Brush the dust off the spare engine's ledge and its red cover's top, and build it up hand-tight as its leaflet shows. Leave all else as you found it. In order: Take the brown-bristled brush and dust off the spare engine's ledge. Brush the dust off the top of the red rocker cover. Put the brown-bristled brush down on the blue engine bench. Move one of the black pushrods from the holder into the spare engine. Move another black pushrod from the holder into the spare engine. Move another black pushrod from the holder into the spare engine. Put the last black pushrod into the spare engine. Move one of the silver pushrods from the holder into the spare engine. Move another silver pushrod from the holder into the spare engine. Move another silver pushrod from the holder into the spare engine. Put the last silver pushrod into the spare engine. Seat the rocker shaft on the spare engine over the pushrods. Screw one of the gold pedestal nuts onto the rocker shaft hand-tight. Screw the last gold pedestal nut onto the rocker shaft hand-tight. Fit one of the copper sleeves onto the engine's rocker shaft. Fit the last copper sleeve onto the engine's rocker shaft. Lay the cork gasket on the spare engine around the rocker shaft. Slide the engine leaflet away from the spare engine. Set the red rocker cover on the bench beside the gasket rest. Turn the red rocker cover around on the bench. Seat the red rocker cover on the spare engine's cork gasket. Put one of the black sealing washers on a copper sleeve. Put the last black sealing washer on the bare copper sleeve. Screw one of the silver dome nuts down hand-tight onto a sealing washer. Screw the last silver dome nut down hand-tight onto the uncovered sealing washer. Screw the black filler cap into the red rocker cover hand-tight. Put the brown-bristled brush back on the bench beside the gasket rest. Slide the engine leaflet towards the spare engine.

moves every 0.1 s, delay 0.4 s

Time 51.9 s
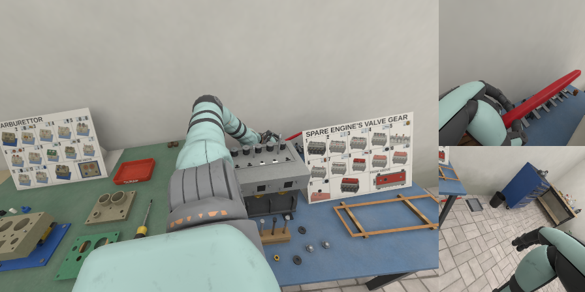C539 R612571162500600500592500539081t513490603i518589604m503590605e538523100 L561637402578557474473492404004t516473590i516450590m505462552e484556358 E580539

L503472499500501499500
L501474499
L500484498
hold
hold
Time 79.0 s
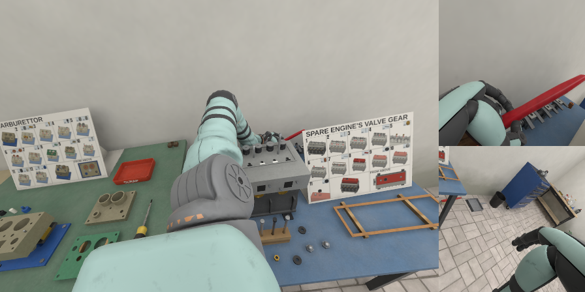C540 R612571162500600500592500539081t513490603i518589604m503590605e538523100 L563635402585547476476495403004t514473590i516451590m505462552e495554358 E580539

L485476499499499500500
L469484499499496502500
L457492500499495503500
L449497500499494503500
L447500500499494503500
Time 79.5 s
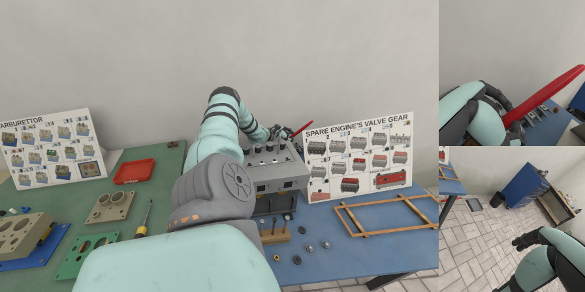C540 R612571162500600500592500539081t513490603i518589604m503590605e538523100 L571626401584546472471496404004t514473590i516451590m505462552e496551358 E580539

L447500500499494503500
L446500499498494504500
L446500500498494504500
L447500500499493503500t504481488
L447499500499493503500
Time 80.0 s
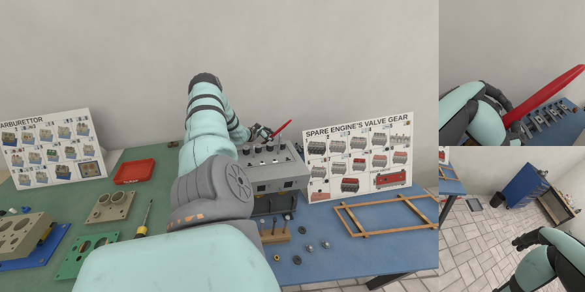C540 R612571162500600500592500539081t513490603i518589604m503590605e538523100 L546624402584550481482492402004t514473590i516451590m505462552e485540357 E580539

L447500500499494504500
L447500500499494504500
L447500500499493503500
L448500500499493503500
L449500500499493504500
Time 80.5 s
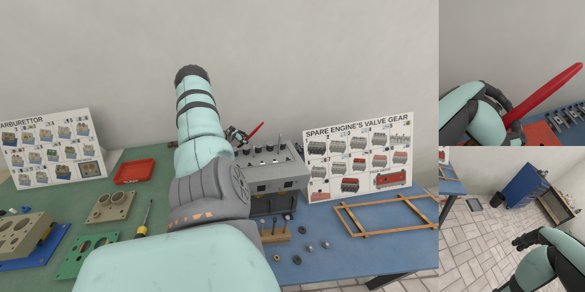C540 R612571162500600500592500539081t513490603i518589604m503590605e538523100 L516625403583556490496489401004t515473589i516450590m505462552e478534355 E580539

L451500500499494504500
L460499500499495503500
L472499499499496502500
L485499499
hold
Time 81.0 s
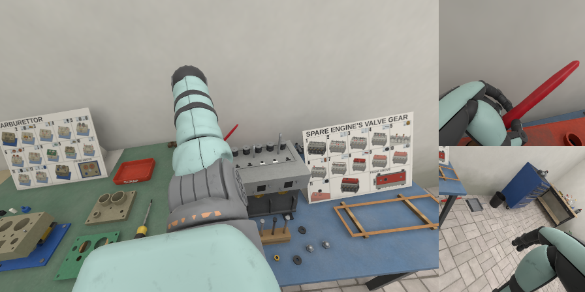C540 R612571162500600500592500539081t513490603i518589604m503590605e538523100 L487626404579561500510487401004t516472589i516450591m505462552e476534355 E580539

hold
Lt503482490i503517489
hold
hold
L497497503499494497500
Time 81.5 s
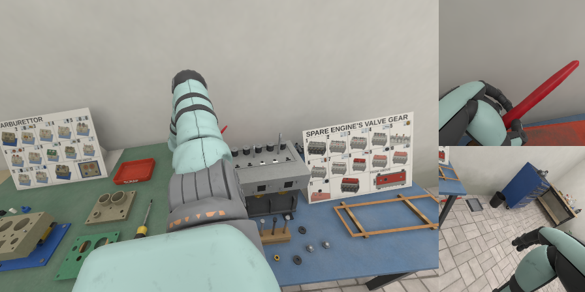C540 R612571162500600500592500539081t513490603i518589604m503590605e539523100 L477626404578563502514486402004t516472589i516450591m505462552e475536355 E580539

L495496506498488495500
L494495507497485494500
L495496507497485494500
L497506506498489495500
L500516503499493496500
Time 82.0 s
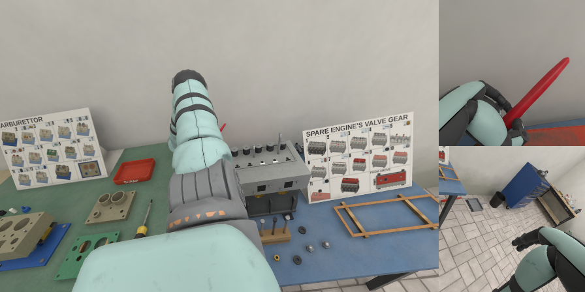C540 R612571162500600500592500539081t513490603i518589604m503590605e539523100 L476625405579561507520485403004t518472589i515450591m505462552e475536355 E580539

L502524501t500482490
L506526499500500500500
L516516497501504500500
L526504496501507499500
L530499495501509498500
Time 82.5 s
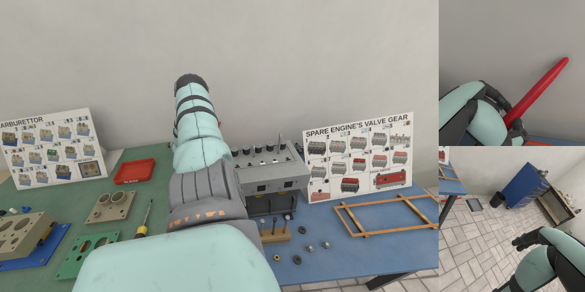C539 R612571162500600500592500539081t513490603i518589604m503590605e539523100 L475630409582554520537478410004t518472589i515450591m505462552e476539356 E580539

L530498494501509498500
L530498495501509498500
L530498495502509498500
L530498495501509498500
L530498495501509499500
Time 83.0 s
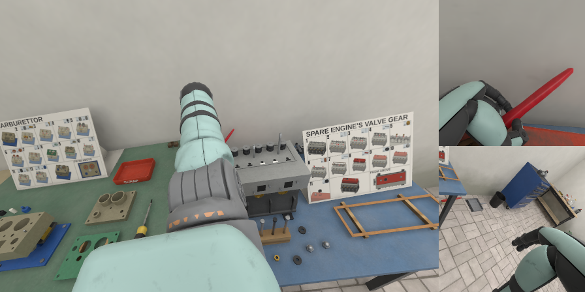C539 R612571162500600500592500539081t513490603i518589604m503590605e538523100 L488636407584552512526478406004t517472589i515450591m505462552e478545357 E580539

L531497495501509498500
L530498495501509498500
L530498495501509498500
L530498495501509498500
L531498495500509498500t500482490i504517488e509503501
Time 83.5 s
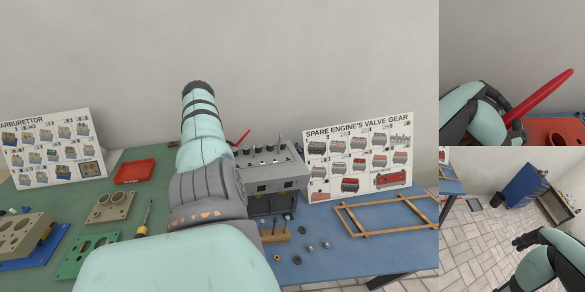C540 R612571162500600500592500539081t513490603i518589604m503590605e538523100 L505636404587550498510480402004t517472589i515450591m505462552e479544358 E580539

L530498495500509498500
L527494495501508498500
L522488496501507498500
L513478497
L502471499
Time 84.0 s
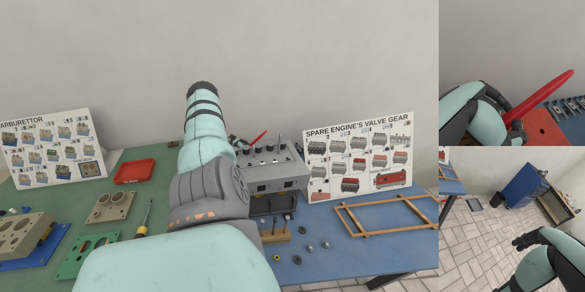C540 R612571162500600500592500539081t513490603i518589604m503590605e538523100 L523636401587547484492481402004t517472589i515450591m505462552e482545358 E580539

L490473501500498500500
L478480503500496501500
L463489507500492502500
L453497509499489503500
L449500510499488503500
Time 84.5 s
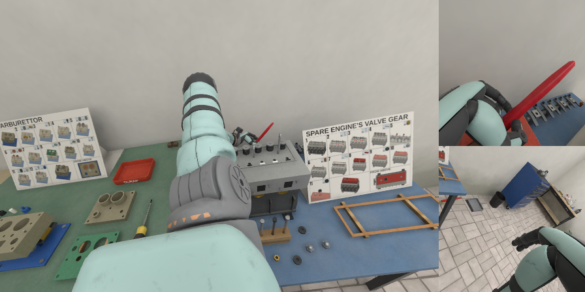C540 R612571162500600500592500539081t513490603i518589604m503590605e538523100 L530626400586546478485482403004t516472589i515450591m505462552e482539357 E580539

L449499510500487503500
L449499510500487503500
L449500510500487503500
L450500509500488504500t500482491i504518488
L453500509500488504500
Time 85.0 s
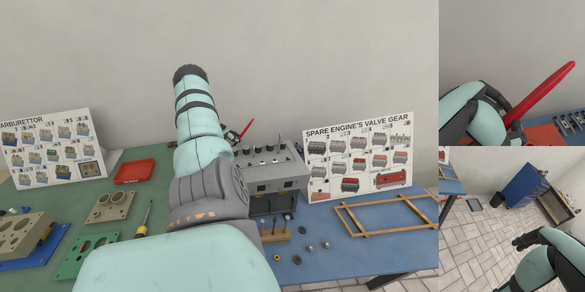C540 R612571162500600500592500539081t513490603i518589604m503590605e538523100 L507623405586550493504481402004t516472589i515450591m505462552e477533355 E580539

L462500507500490503500
L473499505501493502500
L486499502501496501500
L496499500
hold
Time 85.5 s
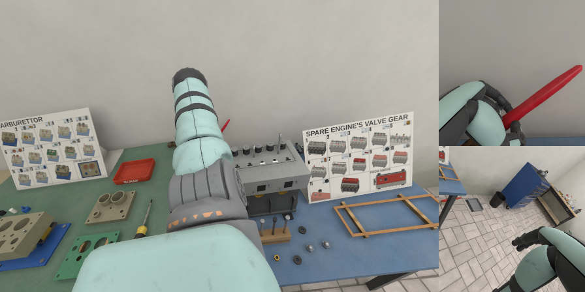C540 R612571162500600500592500539081t513490603i518589604m503590605e538523100 L481624411582555513527481406004t513473590i515450591m505462552e476535355 E580539

hold
Lt505481490
hold
L500501500499497499500
L501505501497493496500
L502513501497493496500
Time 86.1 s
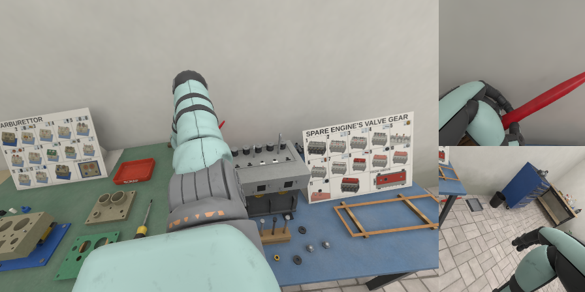C540 R612571162500600500592500539081t513490603i518589604m503590605e538523100 L475624412581556517532483407004t512473590i515451591m505462552e476537356 E580539

L503523500
L507525499501501499500
L514518497502503499500
L521510496502504500500
L527503495502506499500
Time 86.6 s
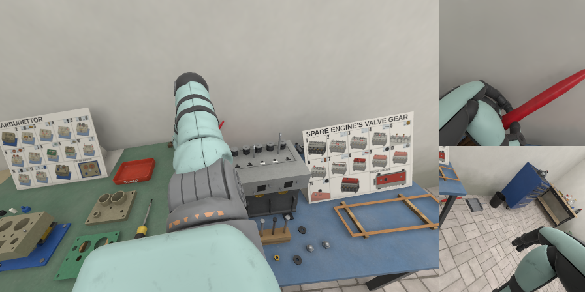C539 R612571162500600500592500539081t513490603i518589604m503590605e538523100 L476627413582554521538478410004t513473590i515451591m505462552e476539356 E580539

L530498494502507498500
L531497494502507499500
L531498494503508499500
L530498494503508498500
L530499494502508497500
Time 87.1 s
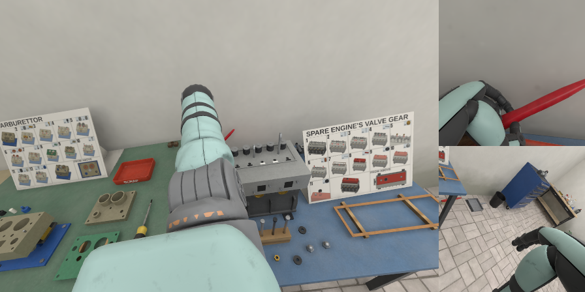C540 R612571162500600500592500539081t513490603i518589604m503590605e538523100 L486637412584552517532480407004t513473590i515451591m505462552e478547358 E580539

L531498495502508498500t506481489i504517488
L531498495502507498500
L530498494501507497500
L531498494502508497500
L530498495502508498500
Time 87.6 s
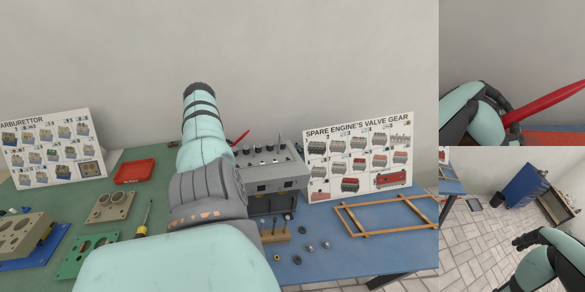C540 R612571162500600500592500539081t513490603i518589604m503590605e538523100 L504636408587549507517484403004t513473590i515451591m505462552e480546358 E580539

L530498496502508498500
L531498495502507497500e509506501
L528494495501507497500t502481489i504516489e509503501
L523488496501506498500
L515481497501504498500
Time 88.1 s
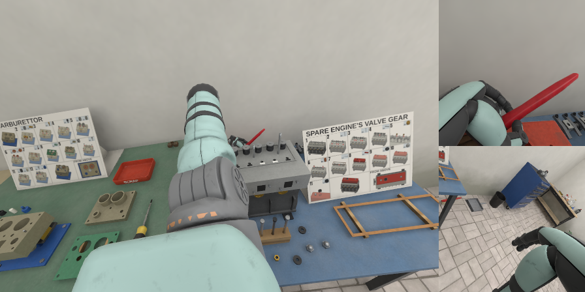C540 R612571162500600500592500539081t513490603i518589604m503590605e538523100 L522636405589546496502487401004t516473590i515451590m505462552e483547358 E580539

L507472498
L494472498499499500500
L477480498497497501500
L462490499495494502500
L453497499494492503500
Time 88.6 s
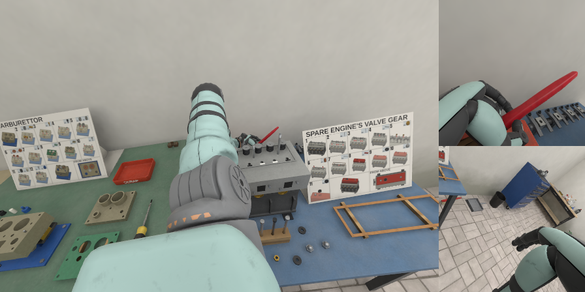C540 R612571162500600500592500539081t513490603i518589604m503590605e538523100 L536632403590543487490490401004t516473590i515451590m505462552e485546358 E580539

L448500498494492503500
L447500499494491503500
L448500499494491504500
L448500498494491504500
L448500498494491503500
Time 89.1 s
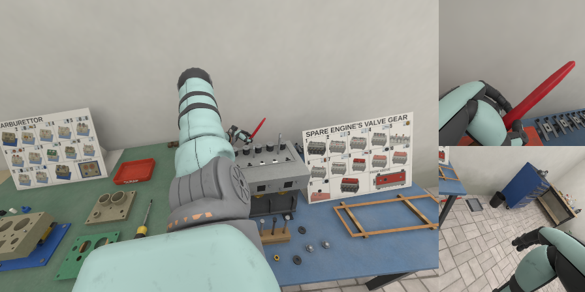C539 R612571162500600500592500539081t513490603i518589604m503590605e538523100 L521624403589545492500483401004t516473590i515451590m505462552e479535356 E580539

L448500499494491503500
L455501499495492504500
L466500499496494503500
L480499499
L491499499499499501500t501481489i504516490
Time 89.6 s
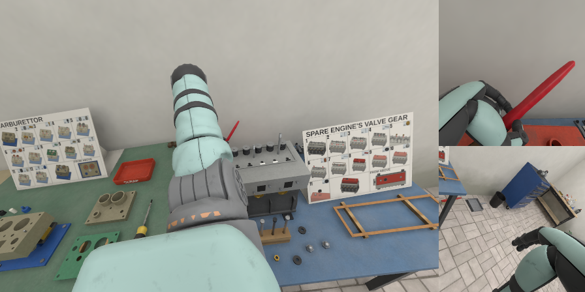C539 R612571162500600500592500539081t513490603i518589604m503590605e538523100 L492625403587550501518472406004t516473590i515451590m505462552e476533355 E580539

hold
L500498499
hold
hold
hold
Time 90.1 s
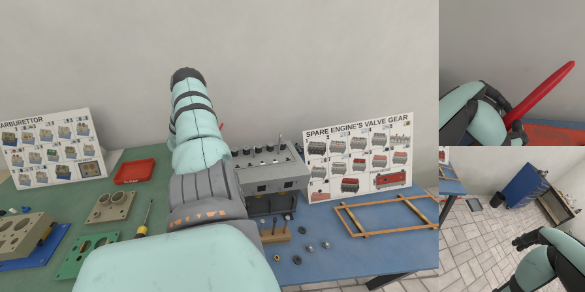C540 R612571162500600500592500539081t513490603i518589604m503590605e539523100 L476625403584554506527467410004t516473590i515451590m505462552e475535355 E580539

L500499499
hold
hold
hold
L501501498505504503500
L503505496509507506500
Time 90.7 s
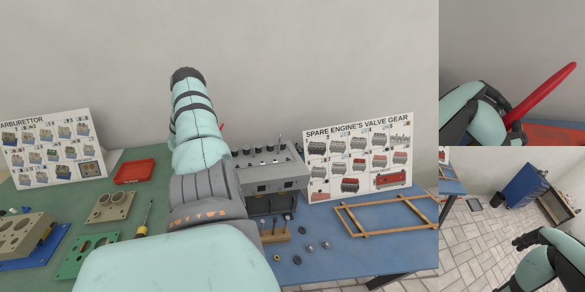C540 R612571162500600500592500539081t513490603i518589604m503590605e539523100 L477626403584554506528467410004t516473590i515451590m505462552e475534355 E580539

L503515497506505504500
L505525498502503500500
L511523497500503498500
L518515497500505498500
L525506496501507497500
L528497495501507496500
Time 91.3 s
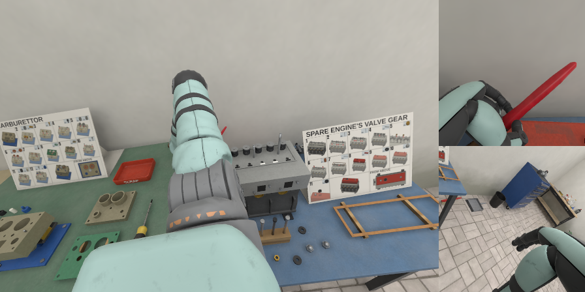C539 R612571162500600500592500539081t513490603i518589604m503590605e539523100 L478630402581558505523476406004t516473590i515451590m505462552e476538356 E580539

L519484496500505497500
L508473497500503499500
L495472495498502501500
L483477493496502502500
L471491491494503504500
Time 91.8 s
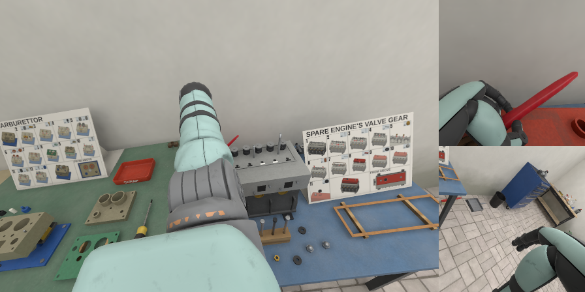C540 R612571162500600500592500539081t513490603i518589604m503590605e539523100 L489637400584554496511476404004t516473590i515451590m505462552e477545357 E580539

L466505489493503505500
L479518492496502503500
L496526497499502500500
L511522498500502499500
L522513497501503499500
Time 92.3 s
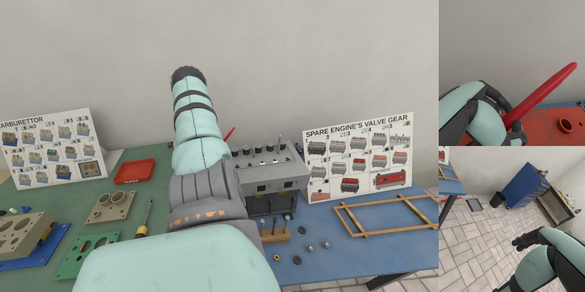C539 R612571162500600500592500539081t513490603i518589604m503590605e538523100 L484627397582556489508471405004t516473590i515451590m505462552e475534355 E580539

L528504496502504499500
L531499495502505498500
L531498495501505498500t501481489
L532498496501505498500
L532497497501505497500
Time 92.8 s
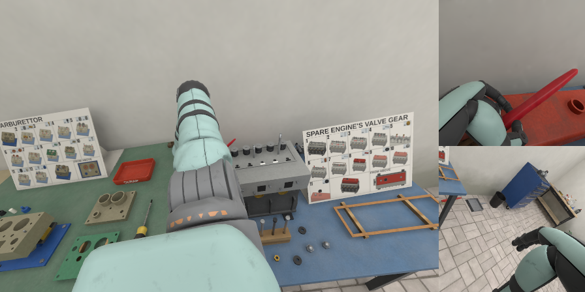C540 R612571162500600500592500539081t513490603i518589604m503590605e539523100 L484638394580557483503467406004t516473590i515451590m505462552e476544357 E580539

L532497497501505497500
L532498496501505497500
L532498496501505497500
L532498496501505497500
L532498496501506497500
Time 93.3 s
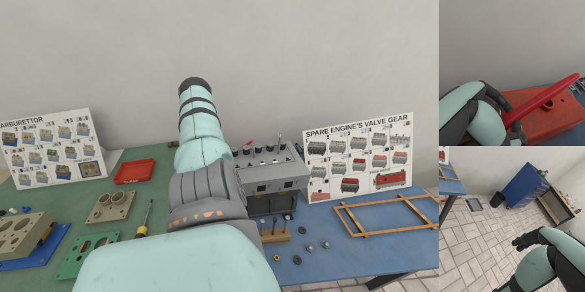C539 R612571162500600500592500539081t513490603i518589604m503590605e539523100 L502638392581554477493470405004t515473590i515451590m505462552e478541357 E580539

L532498496501506498500
L532497496501505498500
L531497497501505497500
L532498497501505497500
L532498496500505497500
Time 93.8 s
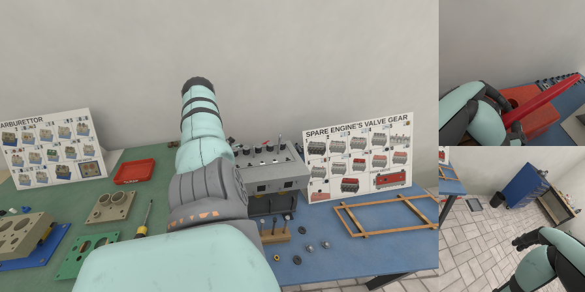C539 R612571162500600500592500539081t513490603i518589604m503590605e538523100 L521637390581551470482472406004t515473590i515451590m505462552e480542357 E580539

L532498497500505497500e513509502
L532498496501505497500
L532497497501505497500
L532498497500505497500
L532498496500505497500
